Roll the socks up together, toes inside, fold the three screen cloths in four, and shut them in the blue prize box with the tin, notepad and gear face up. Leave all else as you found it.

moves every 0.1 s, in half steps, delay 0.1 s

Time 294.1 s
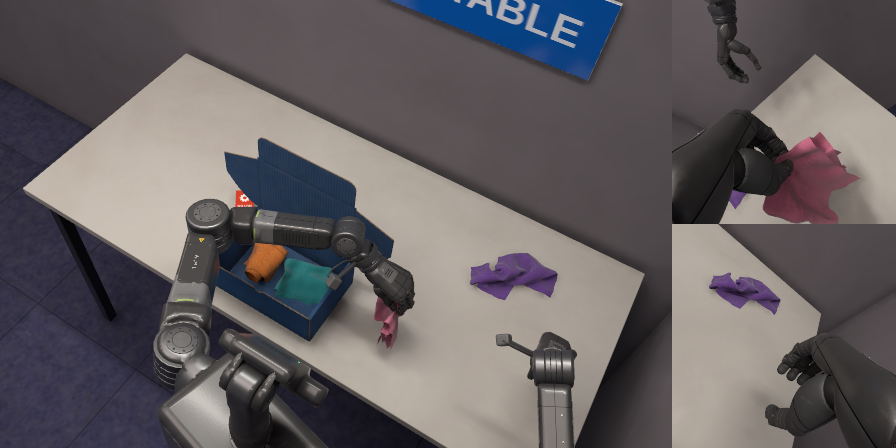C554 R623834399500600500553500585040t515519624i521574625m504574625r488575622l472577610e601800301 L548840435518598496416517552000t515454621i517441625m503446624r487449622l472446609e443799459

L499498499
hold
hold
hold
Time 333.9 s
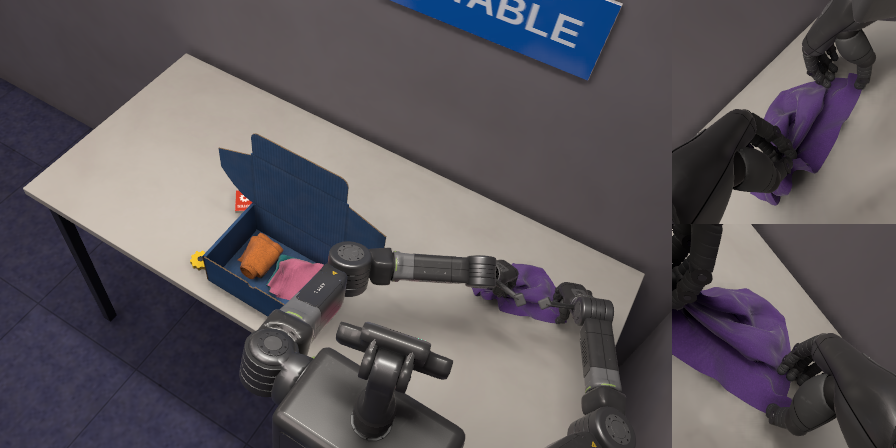C554 R658874455500600503517497599038t514520624i521573625m504573625r488574622l472575609e641817354 L620867462506600497429502430000t516451621i524443625m503445625r487449622l473447609e519813443

Rt501500500
hold
Rt501502500i500498500m500498500r500498500l500498500
Rt501509499i500496500r500494500l500495500
Rt502519496i500491499m500495499l500495500
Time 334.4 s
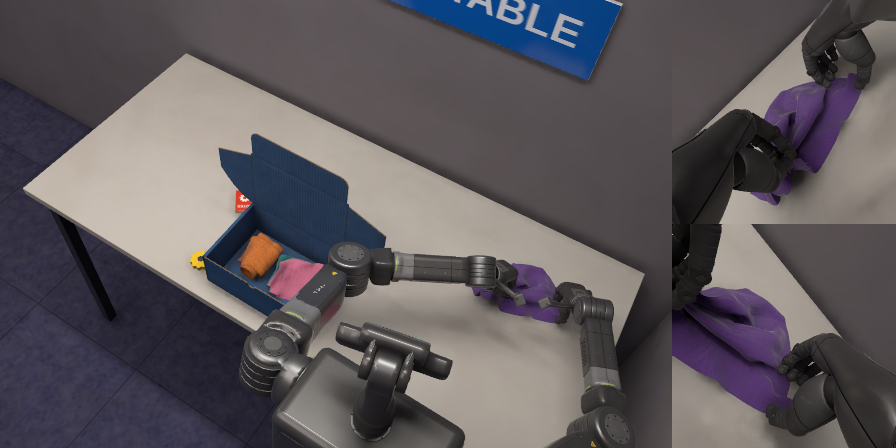C554 R658874455500600503517497599035t515522624i521571625m504572625r488571622l472573609e641817354 L620867462506600497429502430000t516451621i524443625m503445625r487449622l473447609e519813443

Rt503526493i500488497m500493498r500496500l500496500
Rt502519494i500490497m500493498r500496500l500496500
Rt500507498i500495499r500496500l500495500
Rt499496503i500500501m500498501r500495500l500495500
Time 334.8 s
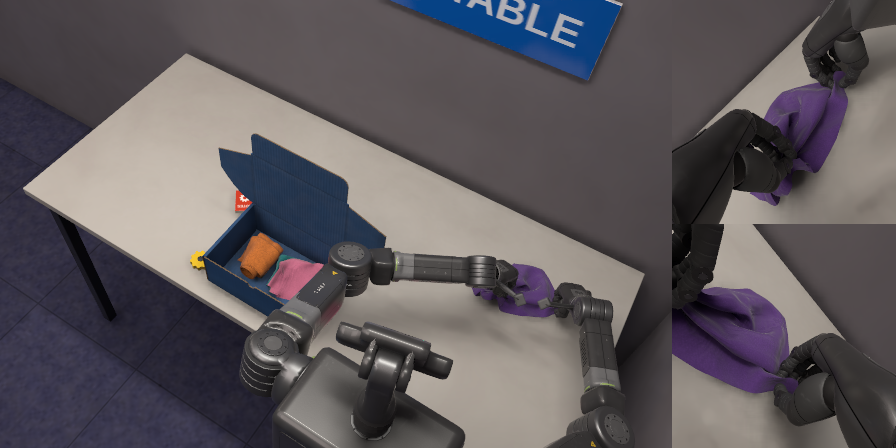C554 R658875455500600503517497599002t517545618i521560623m504564623r488565622l472567609e641817354 L620867462506600497429502430000t516451621i524443625m503445625r487449622l473447609e519813443

Rt499492503i500502501
Rt499493503i500502501r500497500l500497500
Rt499493502i500502501m500501501r500500499l501500500
Rt499491503i500502502m500500501r500503500l500502500
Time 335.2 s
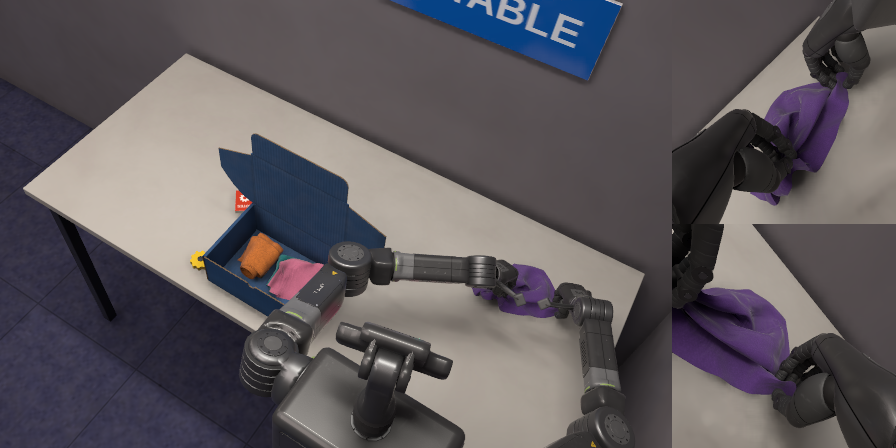C554 R658875455500600503517497599011t515537622i521562624m504564624r488562622l472564609e641817354 L620867462506600497429502430000t516451621i524443625m503445625r487449622l473447609e519813443

Rt500498501i500502501r500499500l500499500
Rt501506499i500498500m500499500r500497500l500497500
Rt501508498i500497499m500498499r500496500
Rt501508498i500496499m500497499l500498500
